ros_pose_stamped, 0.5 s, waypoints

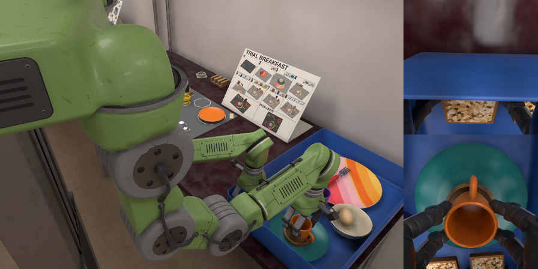R 522 -139 62, 0 0 -100, -98 -19 0, 43, tips 18 -29 146, 18 29 146, -18 28 146, -18 -28 146. L 454 32 17, 0 0 -100, 97 25 0, 69, tips 18 43 147, 18 -42 146, -18 -43 146, -18 42 146. Base. Camera 22 -532 823, 33 73 -60, 91 -42 0
right_pose: {position: {x: 0.5221, y: -0.1388, z: 0.0617}, orientation: {x: -0.771, y: 0.637, z: 0.000, w: 0.000}}
right_gripper: {position: 0.0429}
right_thumb: {thumb_x: 0.0183, thumb_y: -0.0295, thumb_z: 0.1462}
right_index: {index_x: 0.0184, index_y: 0.0294, index_z: 0.1460}
right_middle: {middle_x: -0.0184, middle_y: 0.0279, middle_z: 0.1459}
right_ring: {ring_x: -0.0184, ring_y: -0.0276, ring_z: 0.1460}
left_pose: {position: {x: 0.4538, y: 0.0323, z: 0.0166}, orientation: {x: -0.611, y: -0.792, z: 0.000, w: 0.001}}
left_gripper: {position: 0.0690}
left_thumb: {thumb_x: 0.0185, thumb_y: 0.0427, thumb_z: 0.1468}
left_index: {index_x: 0.0184, index_y: -0.0422, index_z: 0.1463}
left_middle: {middle_x: -0.0184, middle_y: -0.0429, middle_z: 0.1465}
left_ring: {ring_x: -0.0184, ring_y: 0.0423, ring_z: 0.1464}
base: {forward: 0.0000, left: 0.0000, turn_left: 0.000}

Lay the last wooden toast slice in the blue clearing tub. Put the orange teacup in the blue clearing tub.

right_pose: {position: {x: 0.5223, y: -0.1387, z: 0.0618}, orientation: {x: -0.771, y: 0.637, z: 0.000, w: 0.000}}
right_gripper: {position: 0.0505}
right_thumb: {thumb_x: 0.0184, thumb_y: -0.0343, thumb_z: 0.1464}
right_index: {index_x: 0.0184, index_y: 0.0328, index_z: 0.1464}
right_middle: {middle_x: -0.0184, middle_y: 0.0326, middle_z: 0.1462}
right_ring: {ring_x: -0.0184, ring_y: -0.0322, ring_z: 0.1463}
left_pose: {position: {x: 0.4536, y: 0.0328, z: 0.0155}, orientation: {x: -0.611, y: -0.792, z: -0.001, w: 0.002}}
left_gripper: {position: 0.0839}
left_thumb: {thumb_x: 0.0185, thumb_y: 0.0497, thumb_z: 0.1468}
left_index: {index_x: 0.0184, index_y: -0.0504, index_z: 0.1462}
left_middle: {middle_x: -0.0184, middle_y: -0.0239, middle_z: 0.1445}
left_ring: {ring_x: -0.0184, ring_y: 0.0280, ring_z: 0.1458}
base: {forward: 0.0000, left: 0.0001, turn_left: 0.000}
